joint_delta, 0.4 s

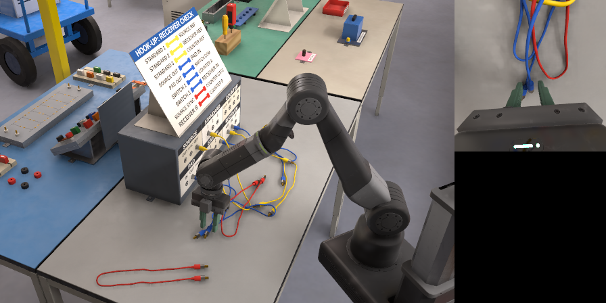R joints -59 43 85 12 49 -76, 348 428 28, -11 13 -99, -79 -62 1, 31. Torso joints 451. Camera -656 863 1136, 72 -36 -60, -44 -90 0

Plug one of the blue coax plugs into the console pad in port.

R500503500500497499469
